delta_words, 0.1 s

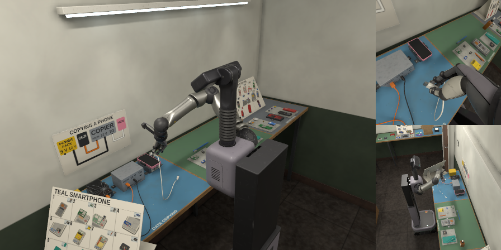R -207 680 1074, -52 84 -18, 42 43 80, 3, tips 11 29 104, 21 43 106, 5 47 105, -8 36 47. Base. Camera 917, -2 44 90, 100 5 0

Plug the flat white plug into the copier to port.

R left 10 down 42 away 1 tipnear 11 cw 6 tipleft 9 close 3t504519492i496489495m500492496r500500500 B500500500
